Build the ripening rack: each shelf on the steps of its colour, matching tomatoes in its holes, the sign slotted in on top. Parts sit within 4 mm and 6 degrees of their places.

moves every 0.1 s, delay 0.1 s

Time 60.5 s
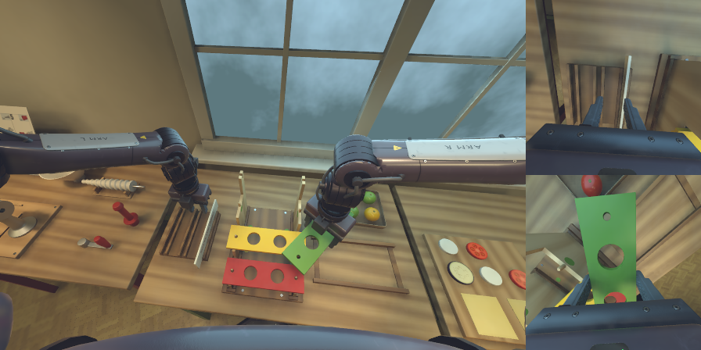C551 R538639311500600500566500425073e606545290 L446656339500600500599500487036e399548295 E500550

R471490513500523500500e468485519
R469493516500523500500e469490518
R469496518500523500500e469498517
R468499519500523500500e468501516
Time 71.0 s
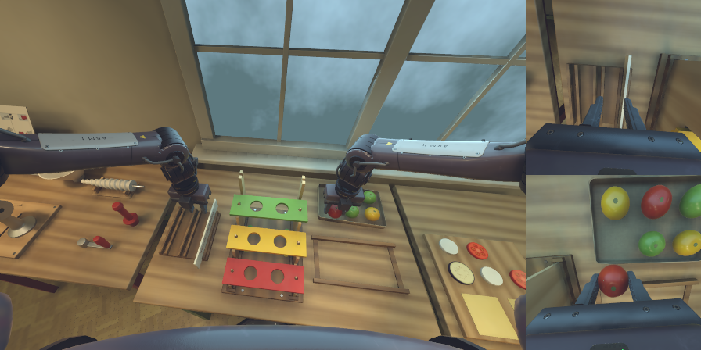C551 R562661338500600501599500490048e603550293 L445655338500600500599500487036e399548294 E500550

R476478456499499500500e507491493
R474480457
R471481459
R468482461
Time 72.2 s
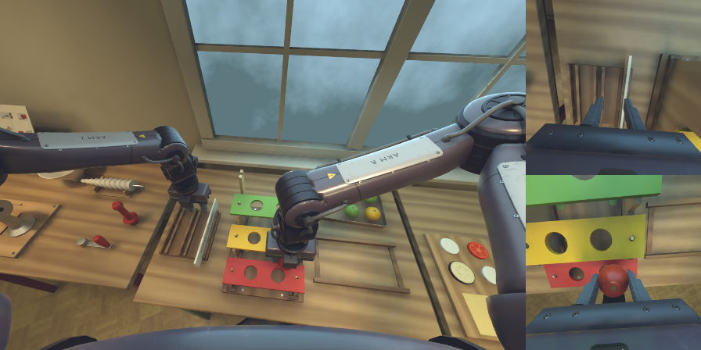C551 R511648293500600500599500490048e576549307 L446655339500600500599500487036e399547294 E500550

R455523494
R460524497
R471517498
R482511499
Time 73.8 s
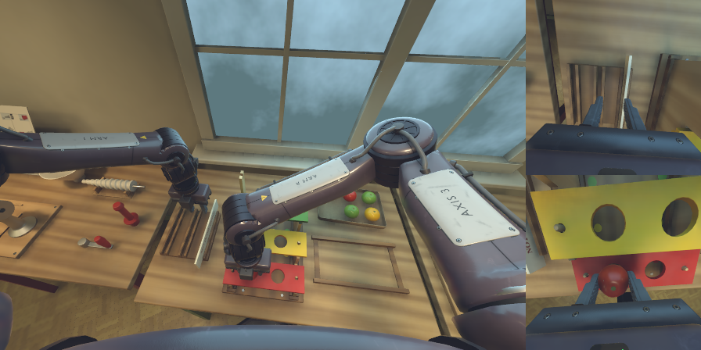C551 R491661292500600500599500490048e555559309 L446656339500600500599500487036e400547295 E500550

R502507498
R502508498
R501507499
R500504499
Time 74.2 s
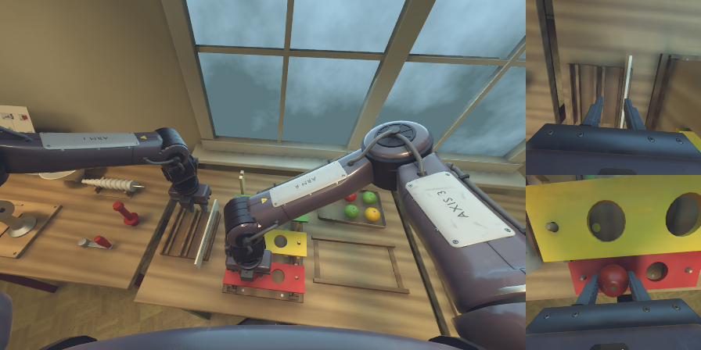C551 R492664292500600500599500490048e555561309 L446656339500600500599500487036e400547295 E500550

R501501499500500500516
R501500499
hold
hold
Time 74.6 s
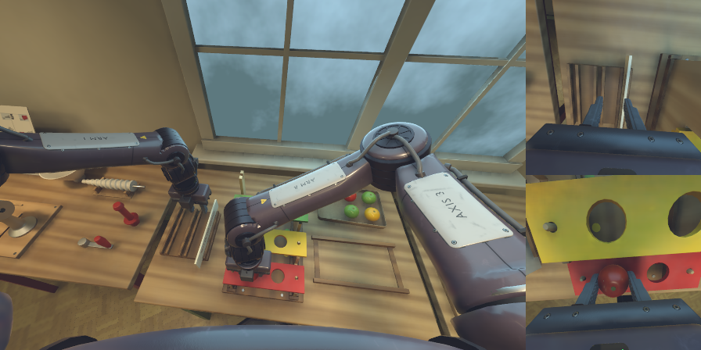C551 R491664292500600500599500490062e555562309 L446656339500600500599500487036e400547295 E500550

hold
hold
hold
hold
R501491499
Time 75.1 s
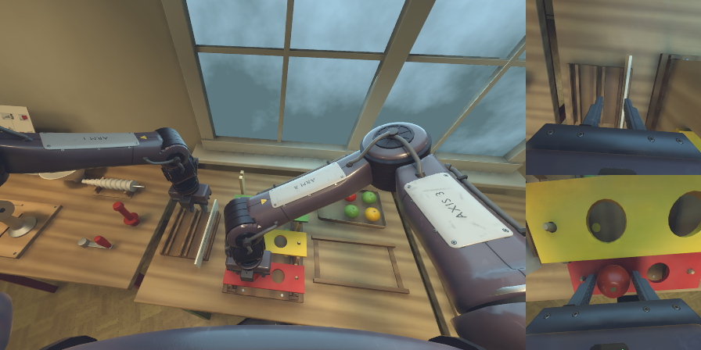C551 R491664292500600500599500490064e555562309 L446656339500600500599500487036e400547295 E500550

R501483499
R503478500
R509475501501500500500
R522477506
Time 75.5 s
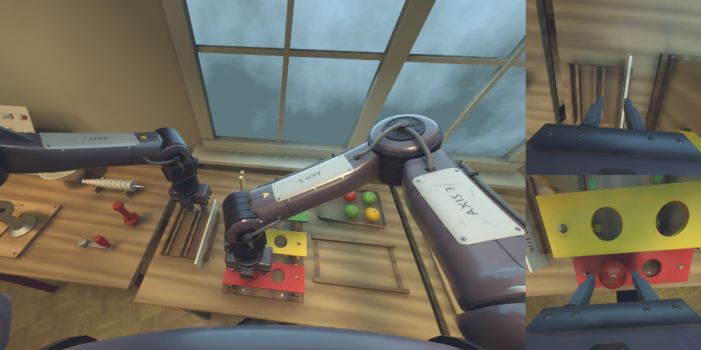C551 R492657292500600500599500490064e556558309 L446656339500600500599500487036e400547295 E500550

R536482511502499499500e535481498 Le503501502
R544486514e542482494
R548490515502499500500e547484490
R550493516502498500500e550488485
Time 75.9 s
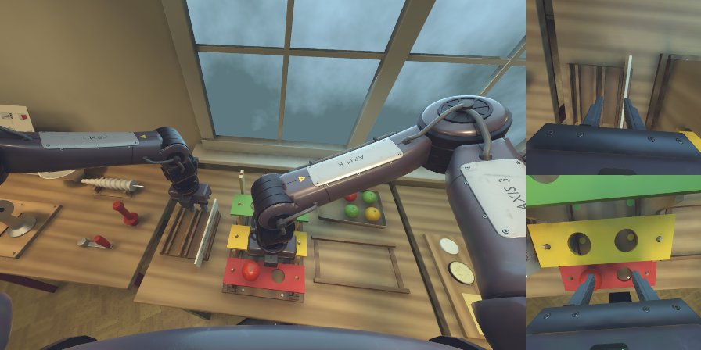C551 R508649298500600503600500491064e571550308 L446655339500600500599500487036e400547295 E500550

R550494518503498500500
R549496518
R548497519502499499500
R547500521503499499500
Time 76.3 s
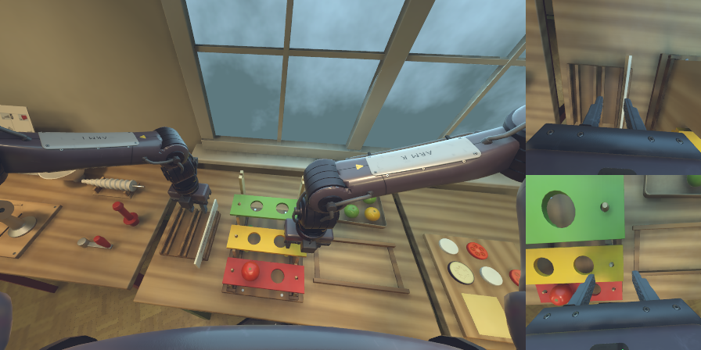C551 R530647306500600506600501493064e593545299 L446656339500600500599500487036e399547295 E500550

R546502524503499499500e533497474
R544505528503500499500e525498478
R541507531503500500500
R538508533503500500500
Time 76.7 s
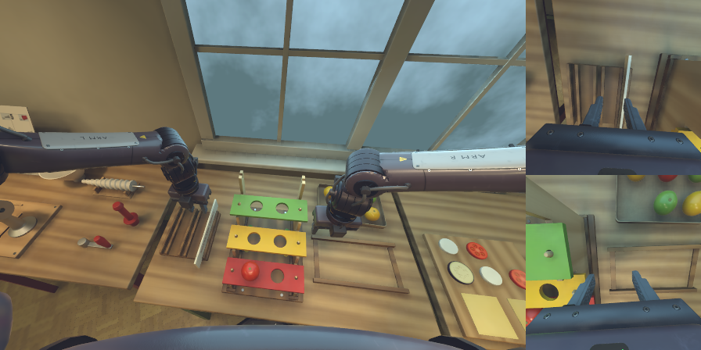C551 R552649320500599511600500494064e611545285 L446656339500600500599500487036e399547295 E500550

R536510535503501500500e510512490
R533511537e504513497
R531511538502501499500
R529511540503501499500
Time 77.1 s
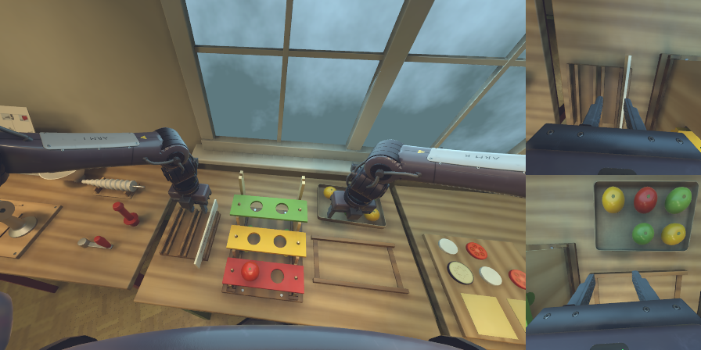C551 R566654334501599513600500493064e614549282 L445656339500600500599500487036e399548295 E500550

R528512540503501500500
R527512541502502500500
R527512540
R526511539502501500500
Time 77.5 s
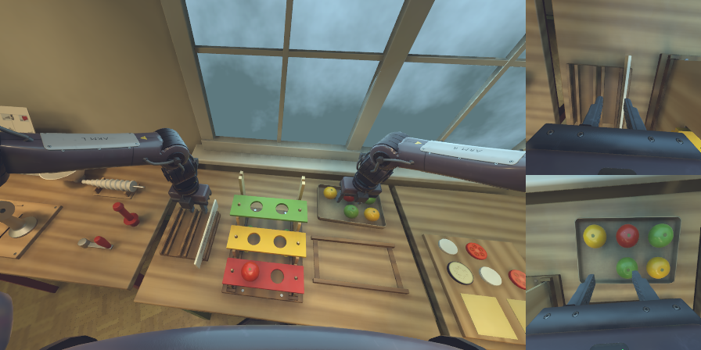C551 R579660353501599516600500491064e611552286 L445656339500600500599500487036e399547295 E500550

R524510537502501500500
R517507527501501499500
R510503516
R504500506501501500500
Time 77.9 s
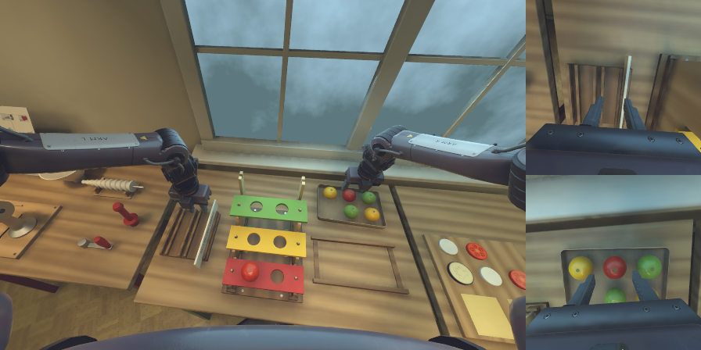C551 R588665367502599517599500490064e603556292 L445656338500600500599500487036e399547294 E500550

R501499500
hold
hold
hold
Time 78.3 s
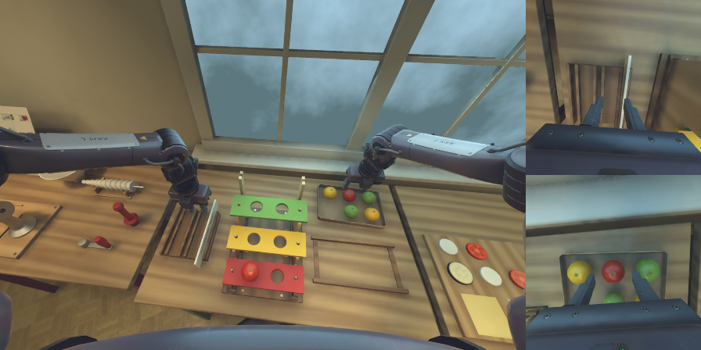C551 R589665369502598517599500489064e602557293 L445656338500600500599500487036e399547295 E500550

hold
hold
R498499498
hold
hold
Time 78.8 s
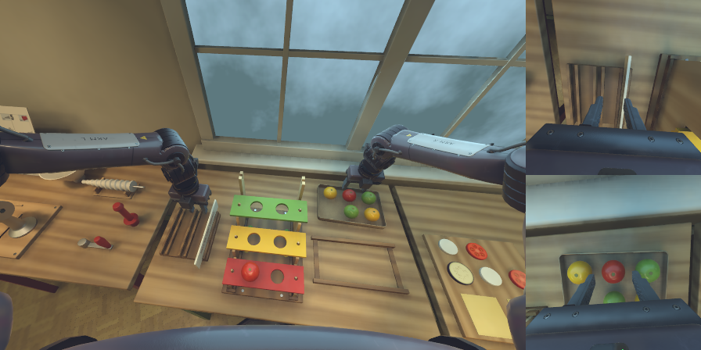C551 R589665368502598517599500489064e602557293 L446656338500600500599500487036e399547294 E500550

hold
R500505499
R499510499
R499514498
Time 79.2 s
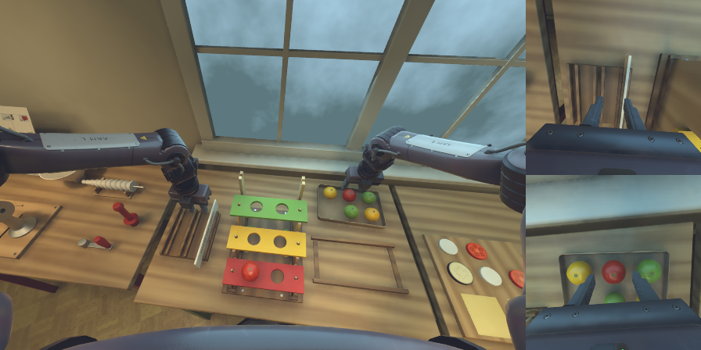C551 R588667368502598517599500489064e602558293 L445656338500600500599500487036e399547295 E500550

R500517498
R500519498
R499517499
R500514499
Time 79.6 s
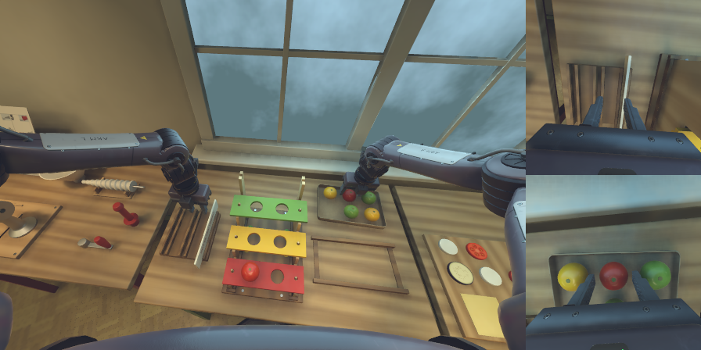C551 R588675368502598517599500489064e599562294 L445656338500600500599500487036e399547294 E500550

R500511498500500500497
R500506498
hold
R499499499
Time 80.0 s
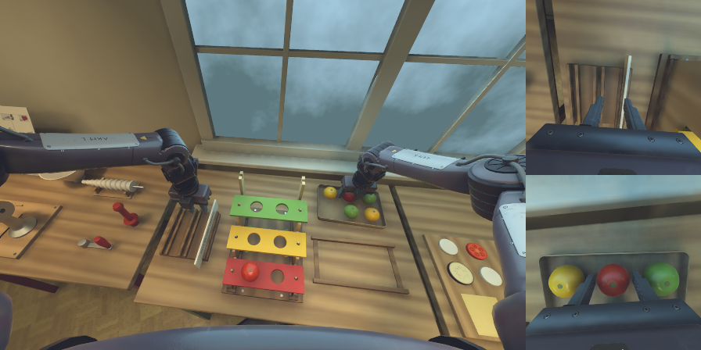C551 R588679368502599517599500489064e597566295 L446656338500600500599500487036e399547294 E500550

R499499499500500500497
hold
R500499499500500500497
hold
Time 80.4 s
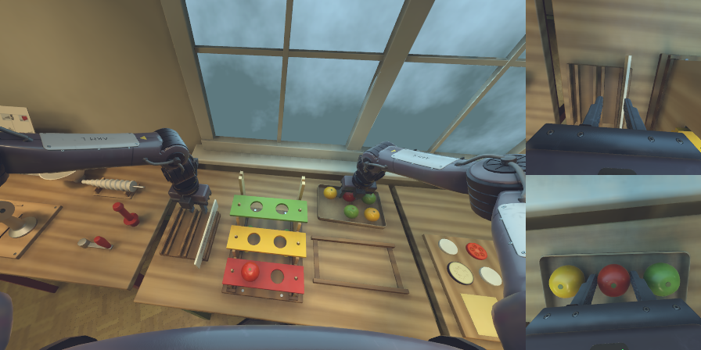C551 R588679368502599517599500489055e597566296 L445656338500600500599500487036e399547294 E500550

R500499498500500499497
hold
R499499498500500500497
hold
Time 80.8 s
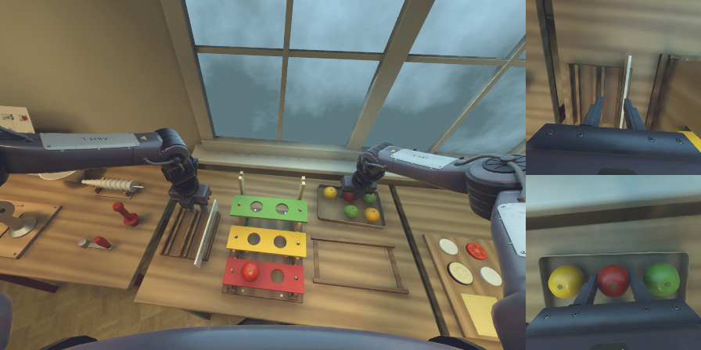C551 R588679368502599517599499489053e597566296 L446656338500600500599500487036e399547294 E500550

hold
R500499499501500500497
R500494499
R500487499500500500500
R498479497e503486501
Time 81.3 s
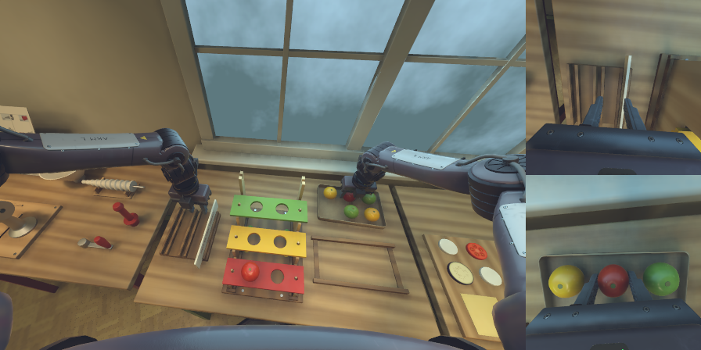C551 R588678368502598518599500489051e598565295 L445656338500600500599500487036e399547294 E500550

R496474493
R490473484500500500497
R481475473
R474478464
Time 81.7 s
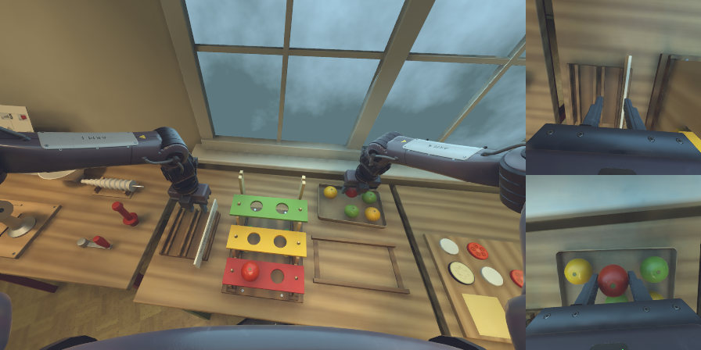C551 R586667365502598518599500489050e603557292 L445655338500600500599500487036e399547294 E500550

R470480461
R469483459
R469484459
R469485459e504491495
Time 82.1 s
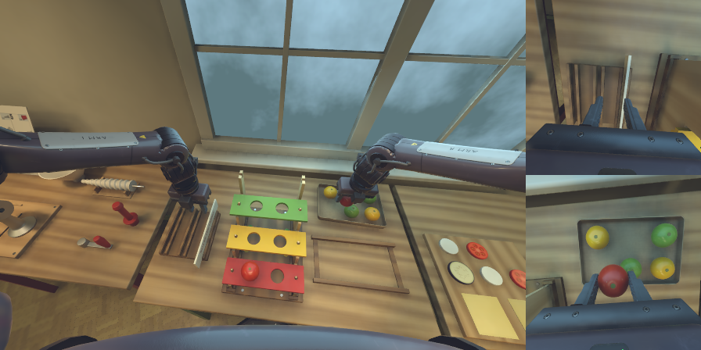C551 R573659349502598518599500489050e611552285 L445655339500600500599500487036e399547295 E500550

R469485459e502491497
R469485459
R469486459
R469487460
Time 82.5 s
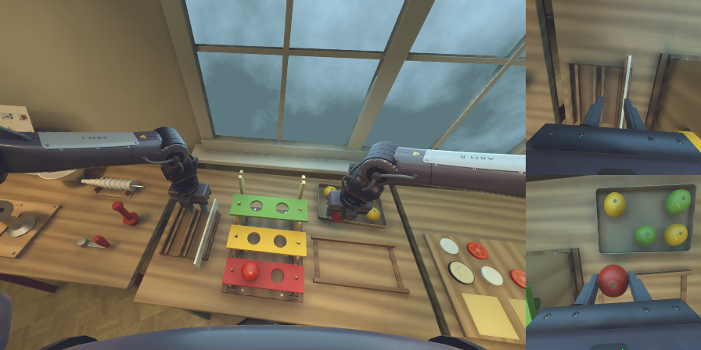C551 R560652331502598518599500489050e613548283 L446655339500600500599500487036e399547295 E500550

R468487459
R467488460
R467490460
R465493461e471499526
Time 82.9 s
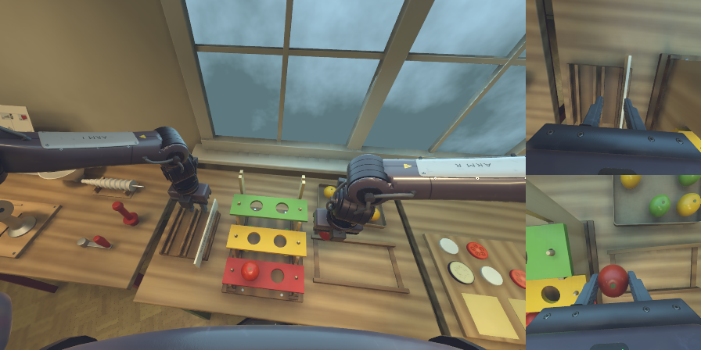C551 R546647313502598518599500489050e610548287 L445655339500600500599500487036e399547295 E500550

R463498461e462499530
R461504465e452504532
R460512470e443504531
R461520478e442508525
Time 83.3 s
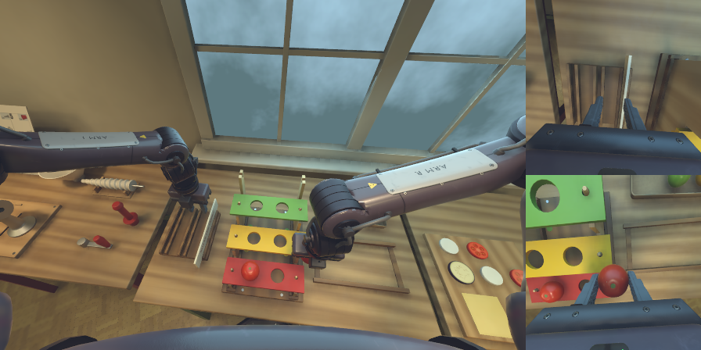C551 R529646297502598518599500489050e593548300 L445655339500600500599500487036e399547295 E500550

R463528486e448519517
R471527492
R481519496
R491511498
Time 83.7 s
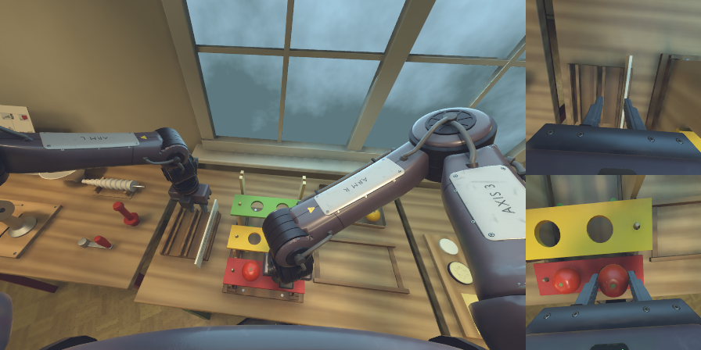C551 R514657290503598517599499489050e570556308 L446656339500600500599500487036e400547295 E500550

R498504499
hold
hold
hold
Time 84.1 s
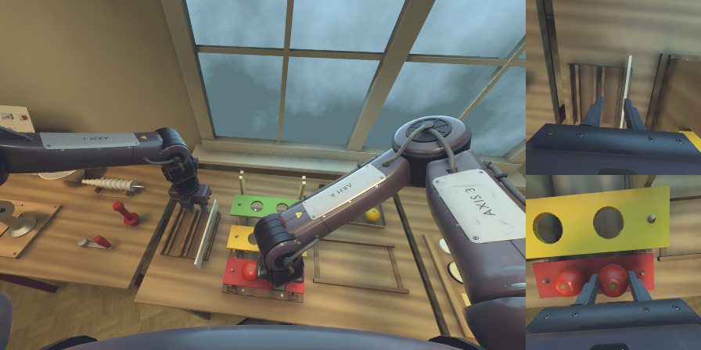C551 R511661290502598517599500489050e567558308 L446656339500600500599500487036e400547295 E500550

hold
hold
R502499499
hold
hold
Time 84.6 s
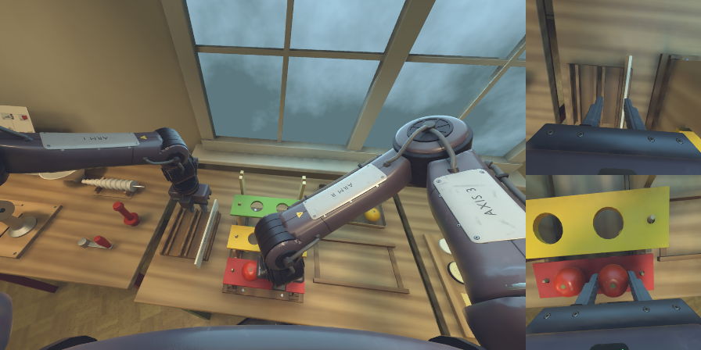C551 R511661290502598517599500489050e567558308 L446656339500600500599500487036e400547295 E500550

hold
R501503498
R501508498
R501509498
R501507499
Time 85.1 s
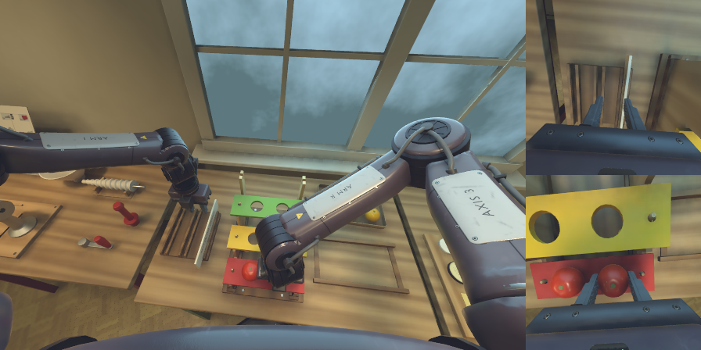C551 R511662290502598517599500489050e567559308 L446656339500600500599500487036e400547295 E500550

R501504499
R501501499500500500514
hold
hold
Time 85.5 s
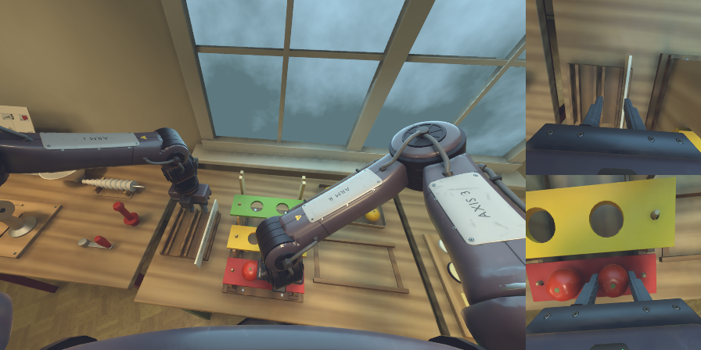C550 R511664290502598517599500489050e567561308 L446656339500600500599500487036e400547295 E500550

R501500499
hold
hold
hold
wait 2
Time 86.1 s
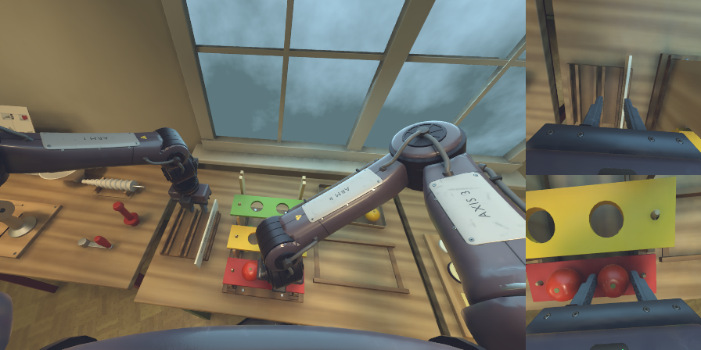C551 R511664290502598517599500489064e567561308 L446656339500600500599500487036e400547295 E500550

hold
R501492498
R501483499
R503477500
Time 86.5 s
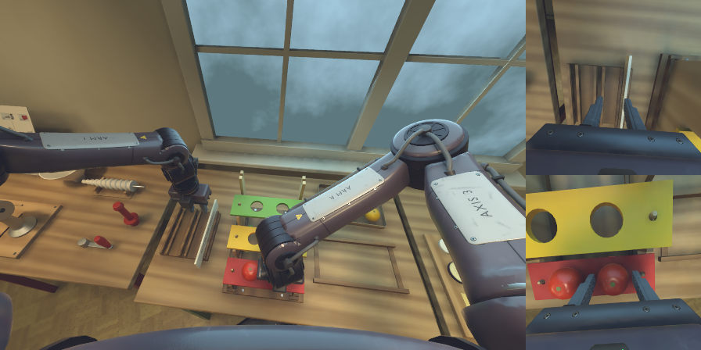C551 R511662290502598517599500489064e567560308 L446656339500600500599500487036e400547295 E500550

R508474502
R520476510500499500500
R532480517500498500500
R541486522
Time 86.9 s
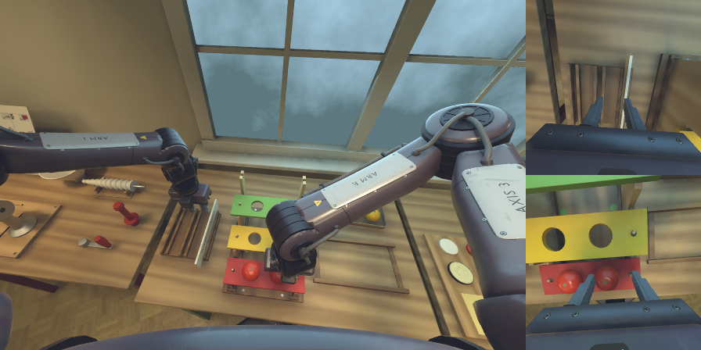C551 R520650295502598517600500491064e581550305 L446656339500600500599500487036e400547295 E500550

R545491525500498500500e556485474
R544495527e552488470
R542498529500499500500e543494470
R539502533500499500500
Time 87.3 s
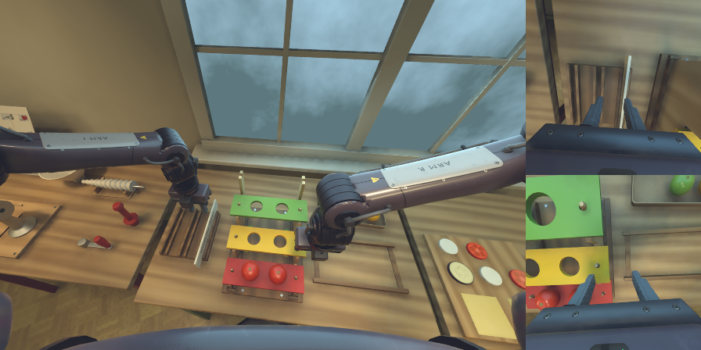C551 R536648305501599517600500493064e598545296 L445656339500600500599500487036e399547295 E500550

R536505535
R532508538
R528510542
R524512544
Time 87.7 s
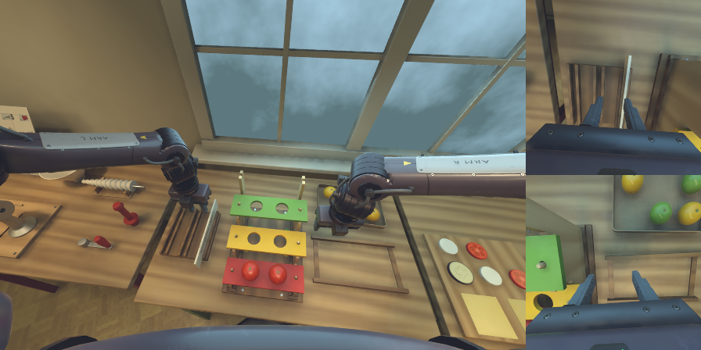C551 R553652325501599517600500493064e611546285 L445656339500600500599500487036e399547295 E500550

R520512545501501500500
R517511546e491512510
R516511546501501500500e486511514
R516512545
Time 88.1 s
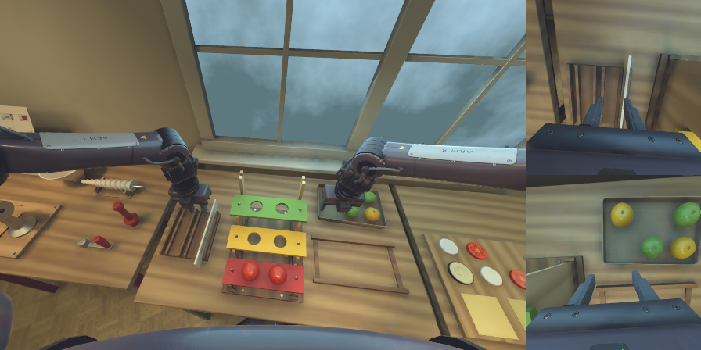C551 R561656343501599517600500492064e609549287 L445656339500600500599500487036e399547295 E500550

R514512547500501500500
R514512545500502500500
R513510542
R509507531501501499500
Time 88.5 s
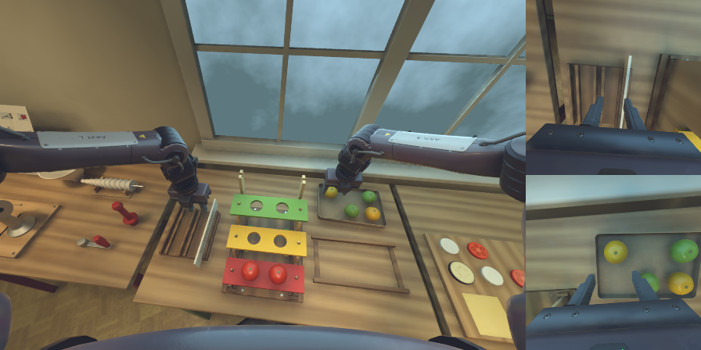C551 R568662364501599516600500490064e600553295 L445655338500600500599500487036e399547294 E500550

R506504519
R503501508
hold
hold
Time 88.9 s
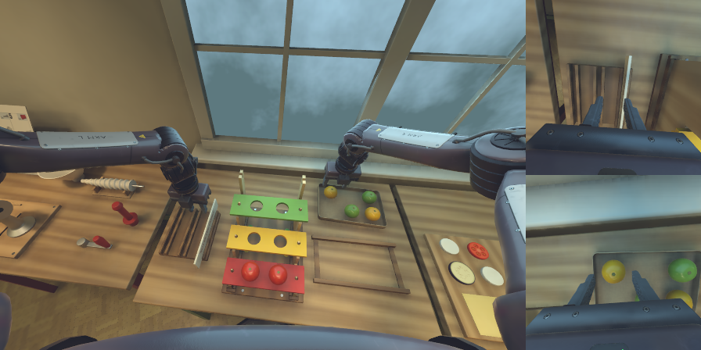C551 R570663371502599517599500490064e593556299 L446655338500600500599500487036e399547294 E500550

hold
R500505499
R500511499
R500515498
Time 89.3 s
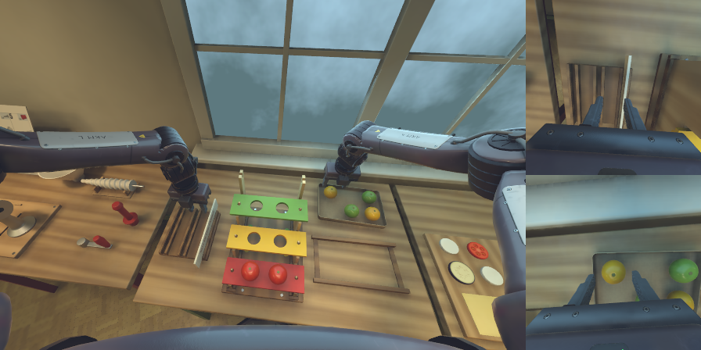C551 R570665372502599517599500490064e593557300 L446655338500600500599500487036e399547294 E500550

R501517498
R500518498
R500517498
R500514498
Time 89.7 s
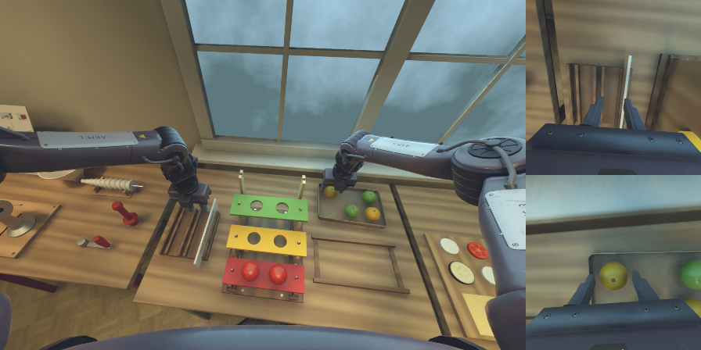C551 R570673371502599517599500490064e590562300 L446655338500600500599500487036e399547294 E500550

R500511499501500500497
R500507498
hold
hold
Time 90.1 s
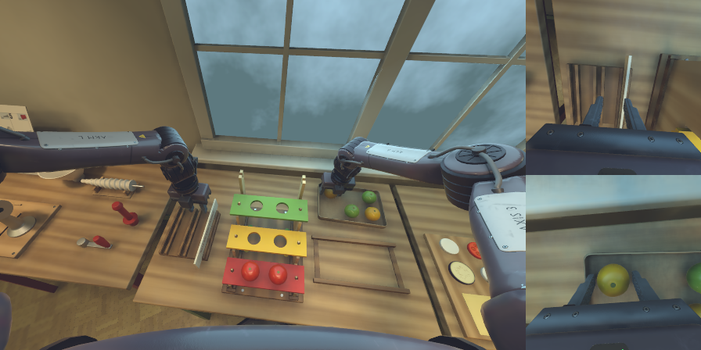C551 R570678371502598518599500490062e589565300 L446655338500600500599500487036e399547294 E500550

R500499499500500500497
hold
R500499498500500500497
hold
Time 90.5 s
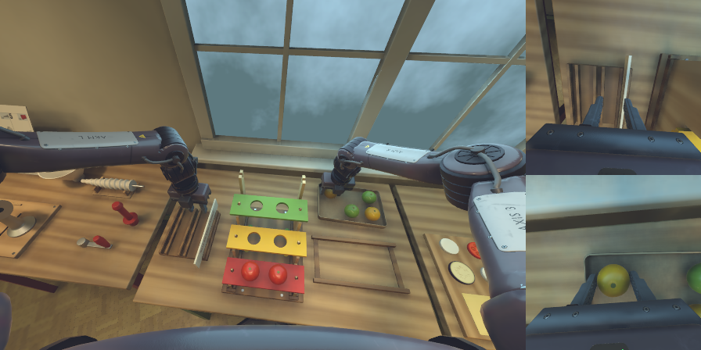C551 R570678372502598518599500490055e588565301 L446655338500600500599500487036e399547294 E500550

R500499499500500500497
R500499499
R500499498500500500497
hold
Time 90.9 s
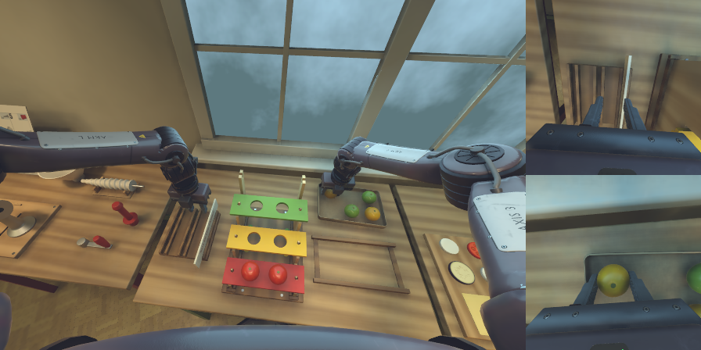C551 R570678372502598517599500490051e588566301 L446655338500600500599500487036e399547294 E500550

R500498499
R500491499500500500497
R500481498
R498470493
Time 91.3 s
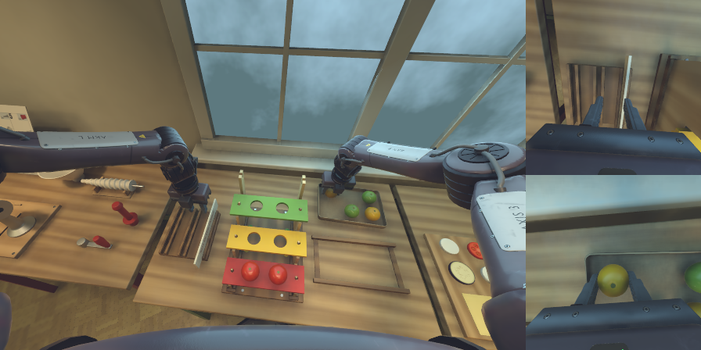C551 R570674371502598517599500490049e590563300 L446655338500600500599500487036e399547294 E500550

R494462486e514475495
R488459477500500500497e517473492
R483460469e519476489
R480462464e517481488
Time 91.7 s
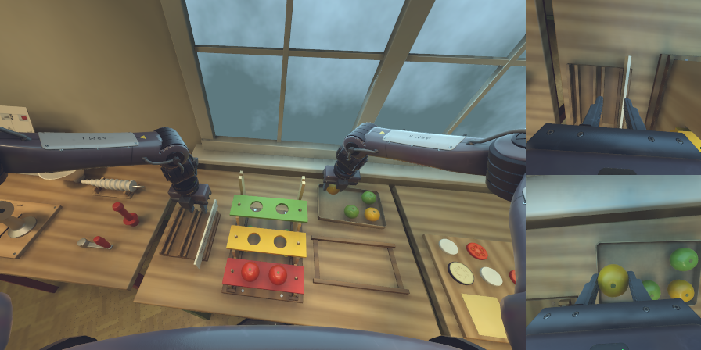C551 R566660364502598518599500490048e597555297 L446656338500600500599500487036e399547294 E500550

R479464464e513481489
R477466463
R475468462
R472470462
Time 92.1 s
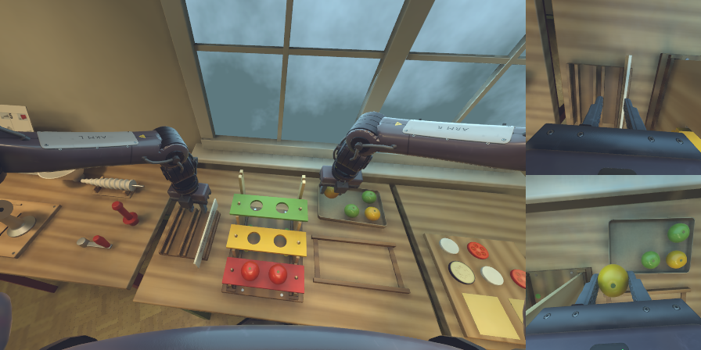C551 R555642346502598518599500490048e605543290 L446655338500600500599500487036e399547294 E500550

R469474461
R465480462
R461485464
R457491465e476492518
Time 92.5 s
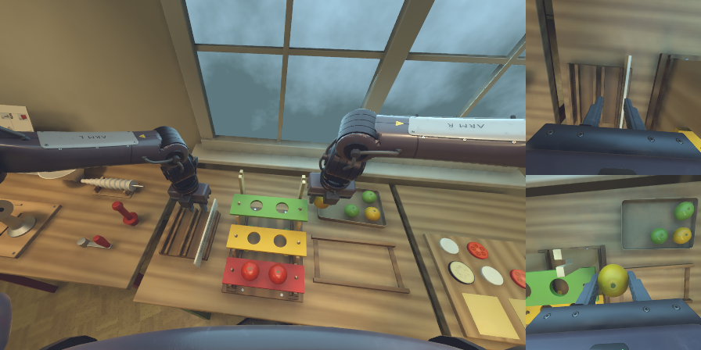C551 R542633332502598518599500490048e604540291 L445655339500600500599500487036e399547295 E500550

R455496467e466485521
R454502471e458489523
R453508474e455500523
R452514479e451510522
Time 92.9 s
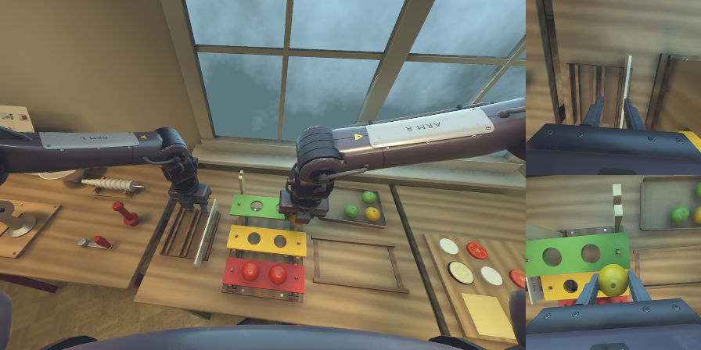C551 R522633319502598518599499490048e590536299 L446656339500600500599500487036e400547295 E500550

R452519486e450516519
R454523491500500501500e451518514
R458524495e455518509
R470519498
